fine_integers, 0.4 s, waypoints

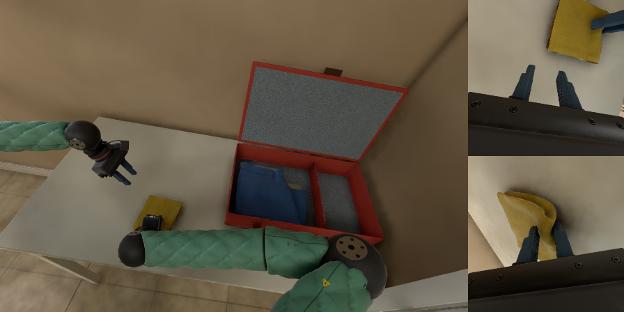R 590 -47 27, 60 16 -79, -76 -20 -62, 24. L 681 108 121, 6 -44 -90, -99 -15 0, 36. Base. Camera 357 -304 799, 64 10 -76, 30 -95 12
58988,-4742,2667,-20284,15662,-5412,2359,68136,10777,12052,21270,-18202,4901,3553,0,0,0

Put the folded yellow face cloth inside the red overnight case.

58995,-4742,2612,-20306,15688,-5367,890,68074,10794,12015,21258,-18089,4794,3553,35,-42,0
